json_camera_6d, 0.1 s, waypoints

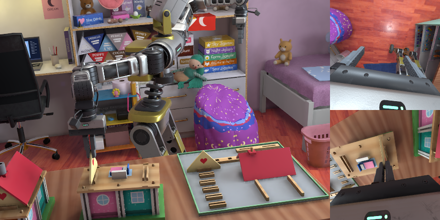R -236 140 1286, 6 95 31, -100 7 0, 5. L 410 -384 2166, 6 93 36, -24 37 -90, 110. Base. Camera 1608, -6 -93 -36
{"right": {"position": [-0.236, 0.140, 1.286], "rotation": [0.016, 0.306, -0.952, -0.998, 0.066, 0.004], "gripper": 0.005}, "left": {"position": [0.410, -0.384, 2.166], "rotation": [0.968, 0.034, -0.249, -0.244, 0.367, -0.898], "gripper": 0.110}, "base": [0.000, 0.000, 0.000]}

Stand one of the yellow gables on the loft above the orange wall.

{"right": {"position": [-0.236, 0.148, 1.290], "rotation": [0.018, 0.306, -0.952, -0.998, 0.066, 0.002], "gripper": 0.000}, "left": {"position": [0.410, -0.383, 2.166], "rotation": [0.968, 0.034, -0.249, -0.244, 0.367, -0.898], "gripper": 0.110}, "base": [0.000, 0.000, 0.000]}
